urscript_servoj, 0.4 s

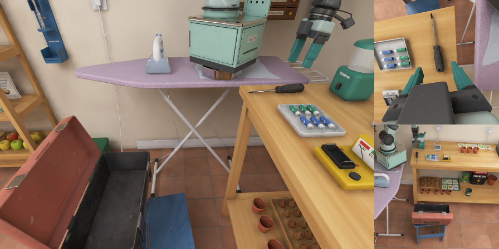R joints -79 37 14 127 -42 29 172, 37 331 1017, 18 -7 -98, -67 -74 -7, 70. Camera 776 490 1224, -60 -55 -59, -68 74 0
servoj([-1.3821, 0.6416, 0.2378, 2.2102, -0.7369, 0.4978, 3.0076])
rq_move(65)

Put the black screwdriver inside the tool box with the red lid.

servoj([-1.6213, 0.8318, -0.0126, 2.1501, -0.6881, 0.3276, 3.0322])
rq_move(109)
